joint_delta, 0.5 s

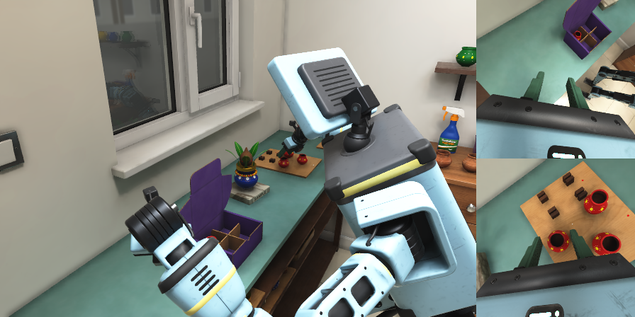R joints 140 118 -108 117 -126 64 49, 362 -671 86, 46 -41 -79, -67 -75 -1, 56. L joints 95 53 -23 89 -79 104 -40, 550 340 262, 19 -62 -76, -96 -29 0, 44. Torso joints 323. Base. Camera 282 919 752, 18 -90 -40, -98 -19 0

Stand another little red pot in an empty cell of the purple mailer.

R492491473491478475519500 B500500500
